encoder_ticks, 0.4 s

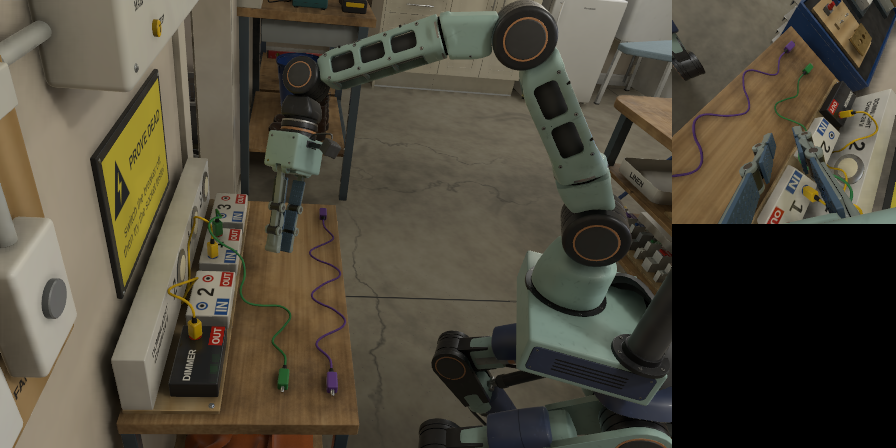R joints 2 30 7 86 31 69 5, 549 175 107, -7 53 -84, 25 83 50, 30. Torso joints 148. Base. Camera 298 853 645, 18 -80 -57, -95 -29 10
2075,2392,2131,3030,2400,2832,2102,30,148,0,0,2048

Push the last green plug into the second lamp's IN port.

2046,2399,2121,3044,2448,2859,2280,30,148,0,0,2048
